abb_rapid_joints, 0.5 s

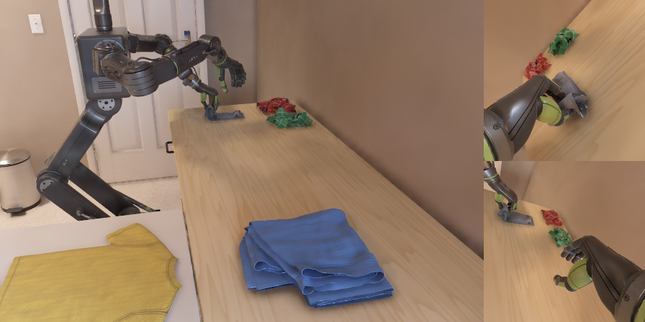R joints 84 71 -72 112 97 -55 -6, 476 -232 1031, 12 13 -98, 68 71 17, 43, tips 15 18 124, 21 76 125, 4 76 125, -12 76 122, -28 78 109. L joints 77 54 -106 124 23 -59 81, 448 159 822, 10 -2 -99, -97 22 -10, 9, tips 17 -30 125, 22 -55 127, 4 -53 127, -13 -48 122, -28 -49 110. Torso joints 393. Base. Camera 227 -1776 1423, 17 90 -41, 98 -19 -2
T_ROB_R: MoveAbsJ [83.9,71.0,-72.1,112.0,97.2,-55.0,-5.9], vmax, fine, tool0;
T_ROB_R: g_MoveTo 42.7;
T_ROB_R: Set_thumb [15.1,17.9,124.3];
T_ROB_R: Set_index [21.0,75.6,124.9];
T_ROB_R: Set_middle [4.3,75.7,124.8];
T_ROB_R: Set_ring [-12.4,75.9,121.8];
T_ROB_R: Set_little [-27.8,78.2,109.4];
T_ROB_L: MoveAbsJ [76.8,53.6,-106.0,123.8,22.9,-58.9,81.2], vmax, fine, tool0;
T_ROB_L: g_MoveTo 9.4;
T_ROB_L: Set_thumb [16.9,-29.6,124.8];
T_ROB_L: Set_index [22.3,-55.1,126.5];
T_ROB_L: Set_middle [4.5,-52.9,126.8];
T_ROB_L: Set_ring [-13.3,-48.1,122.0];
T_ROB_L: Set_little [-27.8,-48.9,109.5];
Set_torso [392.7];
Set_base [0.0,0.0,0.0];

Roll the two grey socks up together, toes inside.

T_ROB_R: MoveAbsJ [83.9,71.1,-72.1,112.1,97.2,-55.0,-5.9], vmax, fine, tool0;
T_ROB_R: Set_thumb [15.2,17.8,124.1];
T_ROB_R: Set_index [21.0,76.3,124.7];
T_ROB_R: Set_middle [4.3,76.5,124.8];
T_ROB_R: Set_ring [-12.5,75.6,121.6];
T_ROB_R: Set_little [-27.8,78.3,109.4];
T_ROB_L: MoveAbsJ [86.6,46.1,-104.7,111.7,60.5,-63.9,62.9], vmax, fine, tool0;
T_ROB_L: g_MoveTo 0.0;
T_ROB_L: Set_thumb [16.9,-50.6,118.8];
T_ROB_L: Set_index [20.6,-41.7,121.4];
T_ROB_L: Set_middle [4.5,-43.1,122.9];
T_ROB_L: Set_ring [-12.9,-46.5,121.2];
Set_base [-0.1,0.1,0.0];
